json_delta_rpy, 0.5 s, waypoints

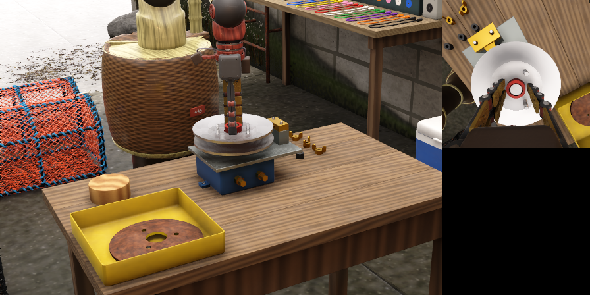R 645 -234 153, 1 0 -100, 73 -69 1, 50. Base. Camera 1846 -1271 727, -71 59 -37, 65 76 -4

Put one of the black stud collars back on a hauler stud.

{"arm": {"position": {"x": -0.9, "y": 5.0, "z": 42.0}, "grip": 0.30}, "base": {"forward": 0.0, "left": 0.1, "turn_left": 0.0}}
